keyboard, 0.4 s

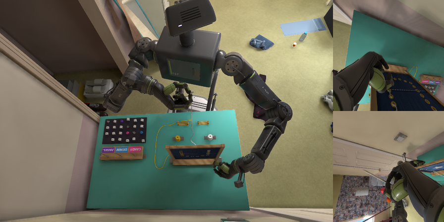R 9 576 316, 98 -10 15, 18 46 -87, 0, tips 19 38 106, 20 52 108, 6 45 63, -10 43 56, -22 41 51. L 90 1013 135, -83 42 37, -22 -85 48, 5, tips 17 -32 106, 18 -62 108, 7 -43 74, -10 -40 66, -22 -39 59. Base. Camera 1206, -13 91 41, 99 14 0

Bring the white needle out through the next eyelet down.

R> d23 f91 s4 i12 q2 l1 L> a13 r6 w13 i11 q8 j4 x1
